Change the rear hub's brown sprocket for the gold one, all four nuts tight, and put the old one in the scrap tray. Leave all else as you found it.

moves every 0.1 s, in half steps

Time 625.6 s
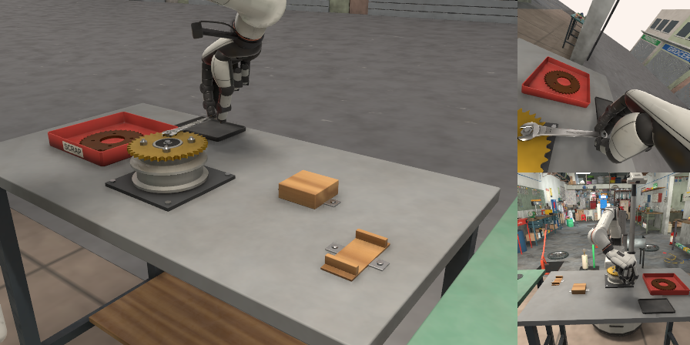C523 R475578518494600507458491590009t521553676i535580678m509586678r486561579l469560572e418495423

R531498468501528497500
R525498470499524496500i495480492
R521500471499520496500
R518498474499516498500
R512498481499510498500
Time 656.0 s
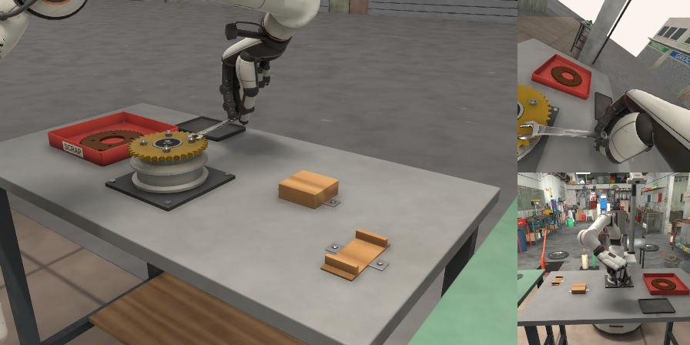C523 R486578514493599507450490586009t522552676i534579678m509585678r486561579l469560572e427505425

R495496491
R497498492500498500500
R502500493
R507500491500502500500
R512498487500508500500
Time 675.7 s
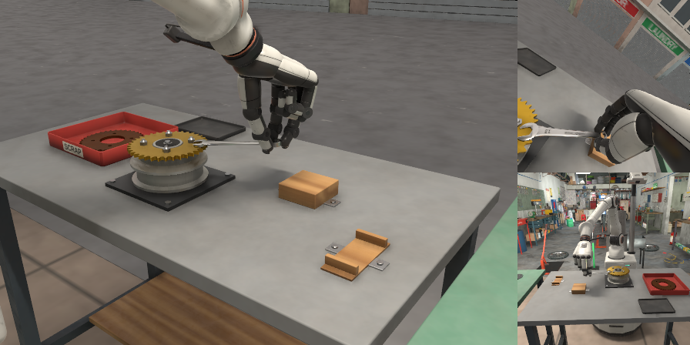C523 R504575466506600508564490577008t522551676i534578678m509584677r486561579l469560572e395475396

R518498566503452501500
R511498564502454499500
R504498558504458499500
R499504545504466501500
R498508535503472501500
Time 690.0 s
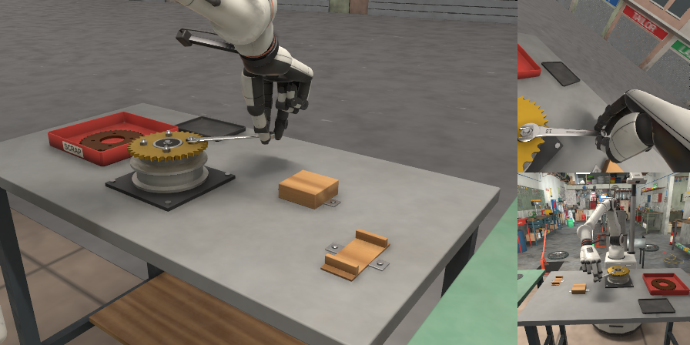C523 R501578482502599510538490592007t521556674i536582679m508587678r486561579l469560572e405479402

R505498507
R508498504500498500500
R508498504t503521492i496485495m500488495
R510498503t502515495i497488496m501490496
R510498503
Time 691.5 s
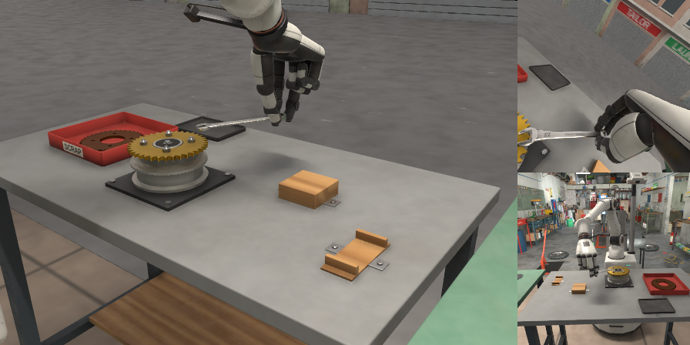C523 R506567480503599511548489587008t521555675i535582679m509588679r486561579l469560572e404479401

R507482438500546500500t503521491i497488495m500488495
R509494437498546501500t503524490i496486495m500487494
R509494442498542501500t503525489m499486494
R507496449497538499500t503525490
R504498454497534499500i496485495
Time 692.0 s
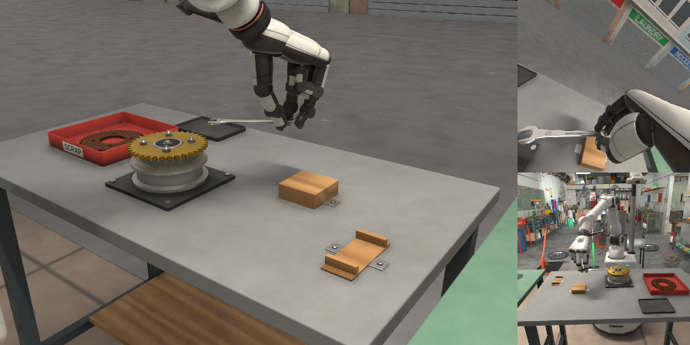C523 R509566464506599509578489562007t521556674i535582679m508588679r486561579l469560572e392474395

R506498457497530499500
R507498459498528501500
R505498462498528501500
R504498464497526499500
R505498466497526499500
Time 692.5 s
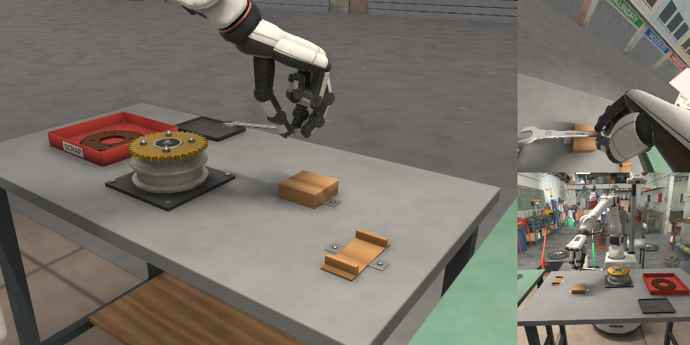C523 R511565455508599508591489541007t521556674i535582679m508588679r486561579l469560572e387472393

R505498466498526501500
R506500464498526501500
R505500462498526501500
R505498462498528501500
R507498459496530499500
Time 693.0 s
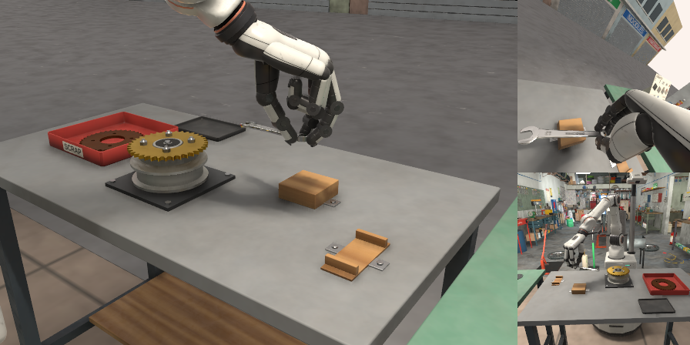C523 R513565444510599506599490514007t521556674i535582679m508588679r486561579l469560572e385472392

R509498454496534499500
R509498448498538501500
R509498437498546501500
R512498428497554499500t502525490m501487495
R514500422497558499500
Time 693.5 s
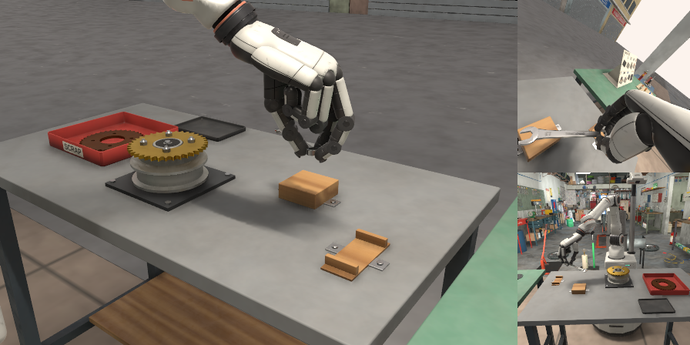C523 R516565427511599502595490472007t521556674i535582679m508588679r486561579l469560572e385472392

R516498420496562501500
R517498417496564501500
R515500418496562501500
R514506416496562501500
R516516420498560501500
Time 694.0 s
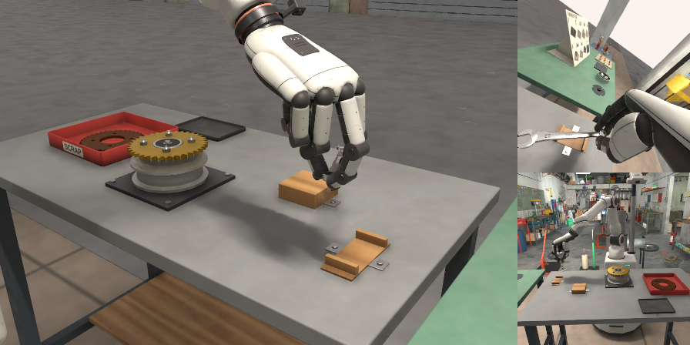C523 R520566405510599496564491424007t520556674i535582679m509588679r486561579l469560572e395474395

R514546433498550501500
R509576450496538501500t503525489i497486495
R502594471496522501500
R499590492
R497574499
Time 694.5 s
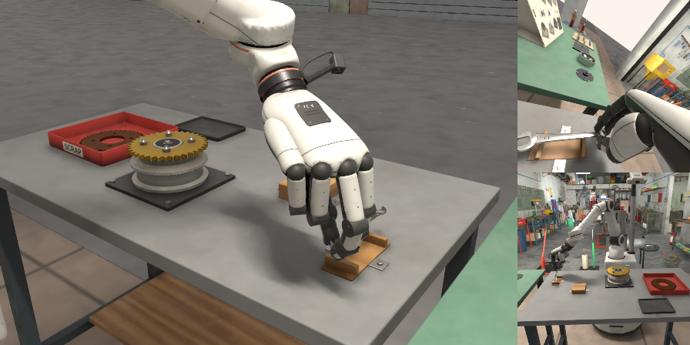C523 R522587396507600493544491411007t520557674i536582679m509589679r486561579l469560572e409481398

R498556501
R498538501
R496526499
R497512499
Rt504524490i496487495m499485493
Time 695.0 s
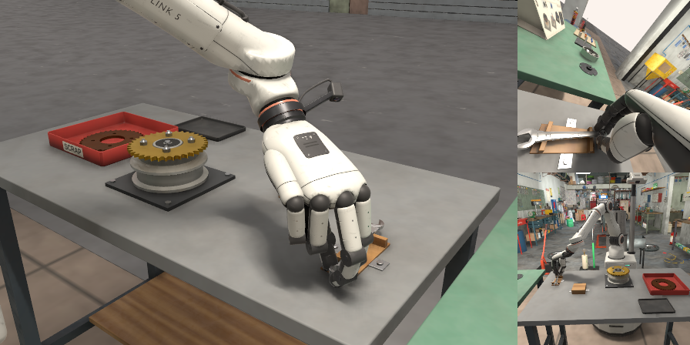C523 R522595396508599493544490411007t520557674i536582679m509589680r486561579l469560572e413483400

hold
hold
hold
hold
hold
R497478499500502500500
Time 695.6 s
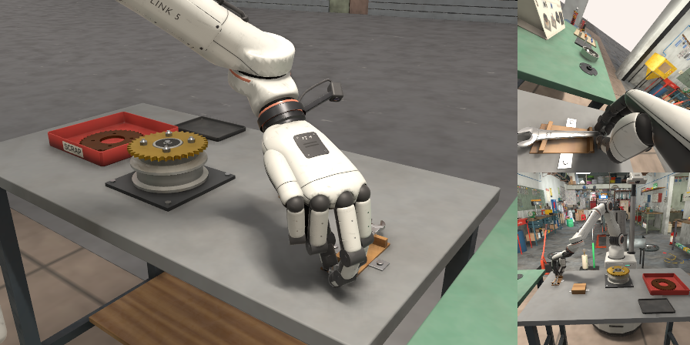C523 R522595396507599493544490411007t520557674i535582679m508589679r486561579l469560572e413483400

R498460501500506500500
R500470500500514500500
R500498500500520500500
R500518500500516500500
R498522501
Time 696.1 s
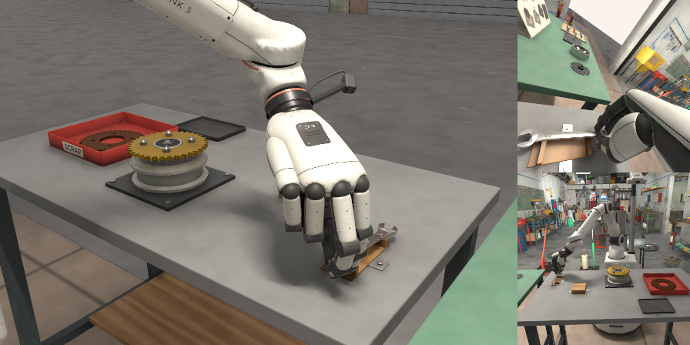C523 R522592396507599492533490406007t520557674i535582679m508589679r486561579l469560572e415484401

R497518499t505525489m500485494
R497512499
R499506498
hold
R497500499t504521492i497487496m500486495
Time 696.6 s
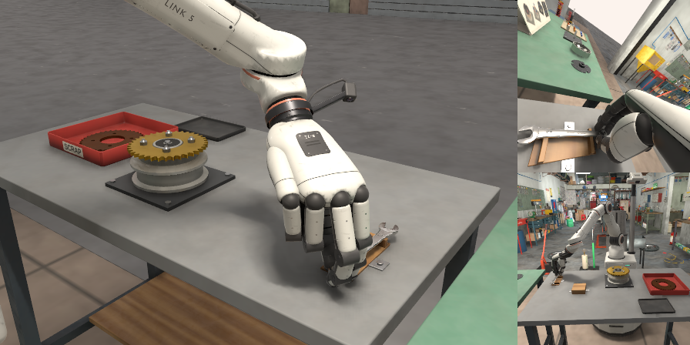C523 R522595396507599492533490406007t520558674i536583679m508589679r486561579l469560572e416485401

Rt504516494i497490497m500489496
Rt503512496i498493498m500492497
Rt501504499i499497499m500497499
Rt499500500i500500499m500501500
Rt500499500i500501500
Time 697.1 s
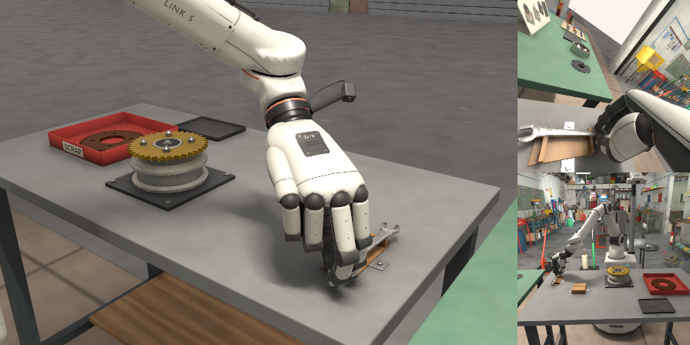C523 R522595396507599492533490406010t520556674i536584679m508590680r486561579l469560572e416485401

Ri500502500m500502500
Rt500498499i499502500m500502499
Rt500494500i500507499m500505499r500499502l500499502
Rt501486501i499512499m500507498l501496504
Rt501487502i498509499m501503499r500497509l500499506
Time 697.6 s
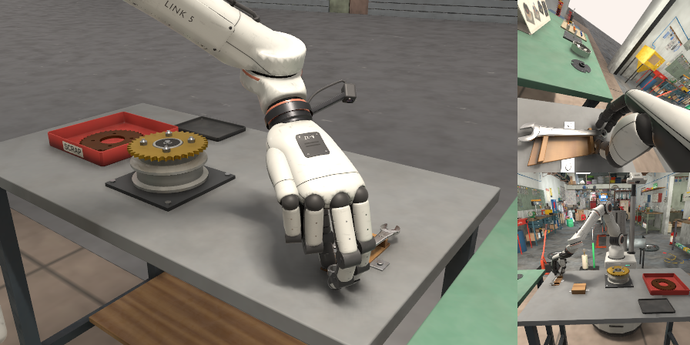C523 R522595396507599492533490406028t520546675i535594678m508597678r486560581l469557574e416485401

Rt501492502i498503500m501499500r500498505l502497505
R498494501500498500500t501494502i499498500m501496500r500498509l501499507
R497480499503490501500t502494502r500499507l501499506
R496466495503478503500t502494502
R492466490504466505500r500500503l501500503
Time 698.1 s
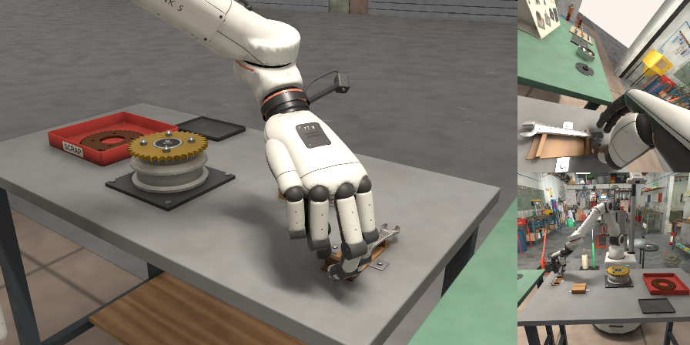C523 R522591395506600494544492411034t522538677i534594678m509593678r486557593l469556583e412483399

R490476489505460507500t500501500
R492484490504466505500
R495488491503474503500
R496492495503486501500
hold
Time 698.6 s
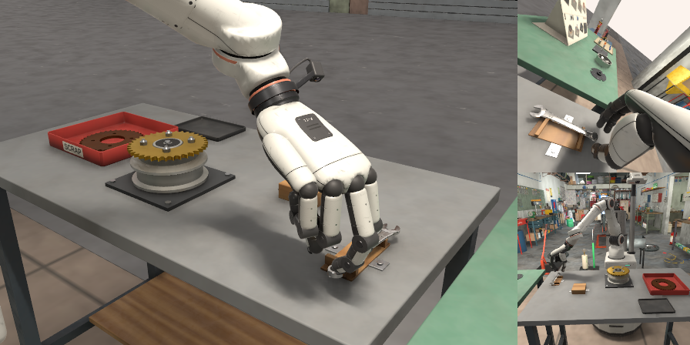C523 R520588393503600498565497424033t522539677i534593678m509593678r486557594l470555585e404478394

hold
hold
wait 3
R509510501500510500500
R520520501500518500500
R517524500500514500500
